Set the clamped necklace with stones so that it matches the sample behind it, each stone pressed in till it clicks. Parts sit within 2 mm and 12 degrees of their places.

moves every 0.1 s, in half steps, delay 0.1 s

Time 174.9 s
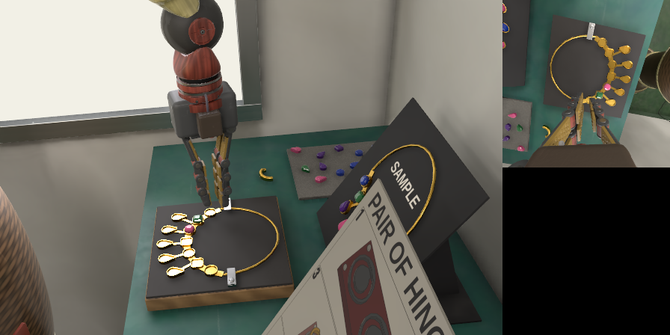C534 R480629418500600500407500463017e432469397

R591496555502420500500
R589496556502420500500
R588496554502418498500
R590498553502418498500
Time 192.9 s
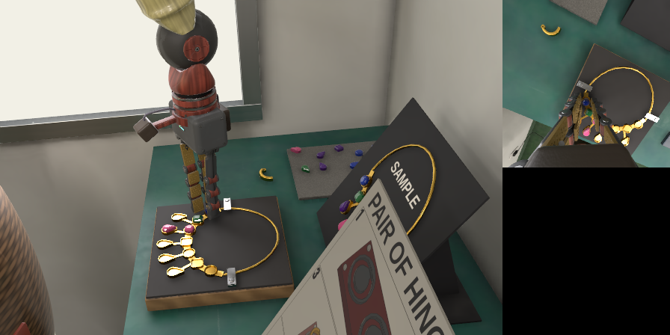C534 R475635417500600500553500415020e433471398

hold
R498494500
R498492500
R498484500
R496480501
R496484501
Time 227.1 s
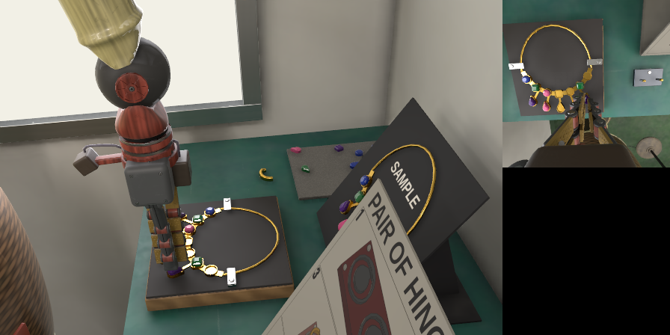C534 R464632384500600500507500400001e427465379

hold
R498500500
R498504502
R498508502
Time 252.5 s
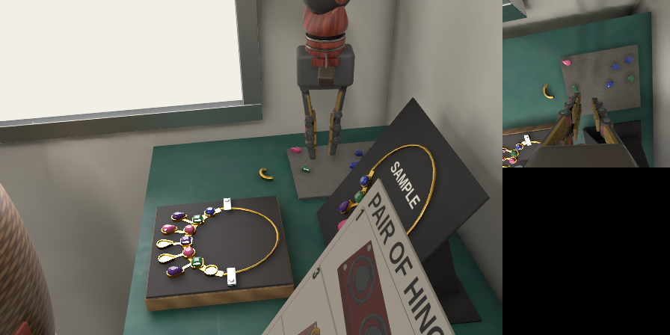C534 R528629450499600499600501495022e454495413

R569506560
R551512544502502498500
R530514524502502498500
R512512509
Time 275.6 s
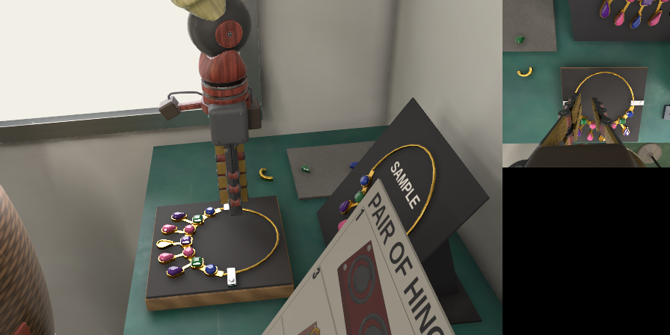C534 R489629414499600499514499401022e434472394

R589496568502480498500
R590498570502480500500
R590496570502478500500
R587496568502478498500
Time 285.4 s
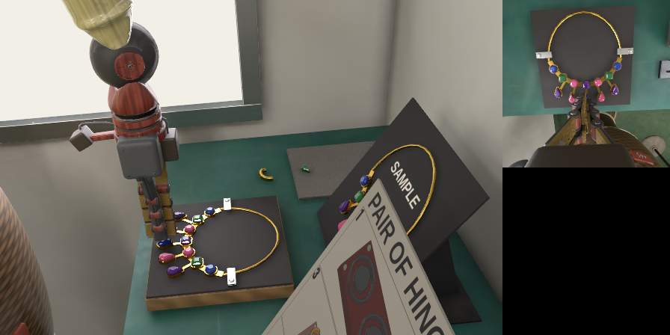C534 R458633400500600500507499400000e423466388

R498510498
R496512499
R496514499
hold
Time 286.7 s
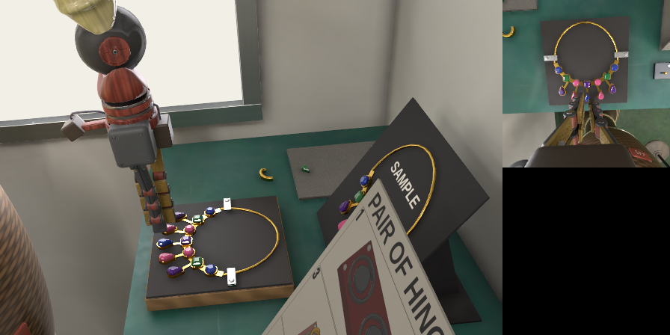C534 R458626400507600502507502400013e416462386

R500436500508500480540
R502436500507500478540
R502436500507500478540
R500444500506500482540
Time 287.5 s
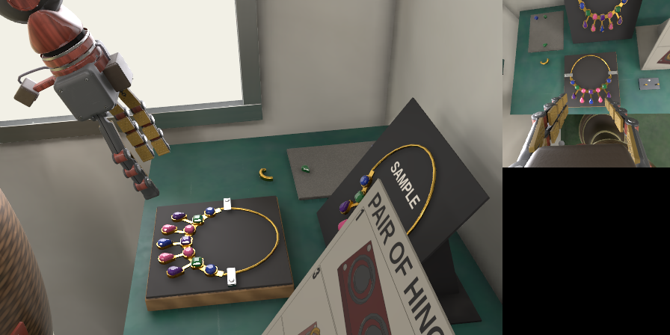C534 R459604400532594511508509401084e387449375

R498494498500500500540
R497496497500500500535
R498496498
hold
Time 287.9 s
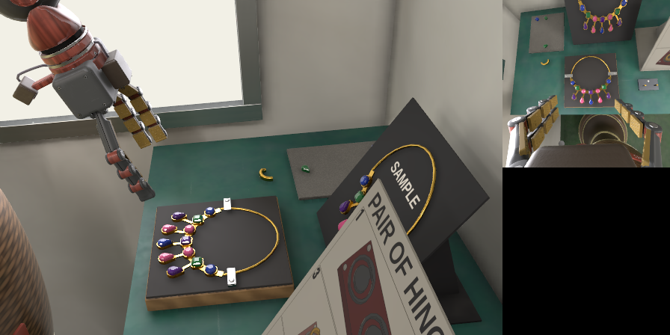C534 R459603400532594511509508401119e384450374

R498498498
hold
hold
hold
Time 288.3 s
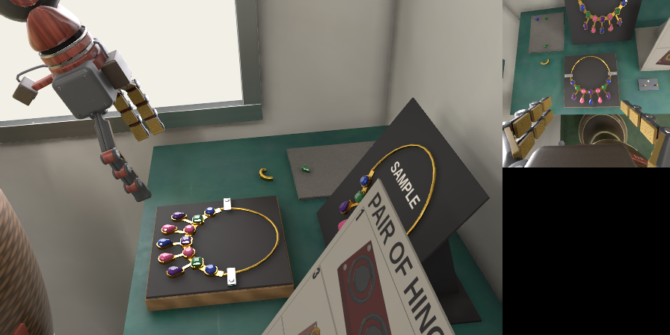C534 R459604400532594511509508401132e384450375

hold
hold
hold
hold
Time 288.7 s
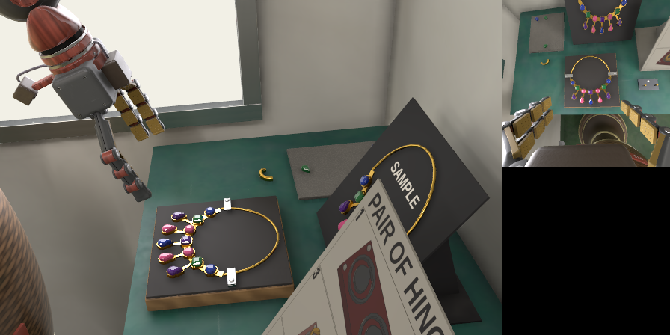C534 R459604400532594511509508401132e384450375

hold
hold
hold
hold
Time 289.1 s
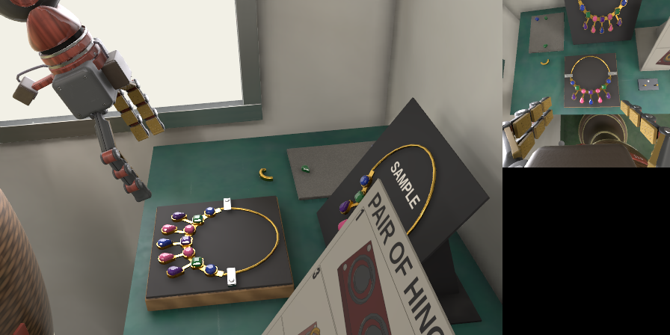C534 R459604400532594511509508401132e384450375

done
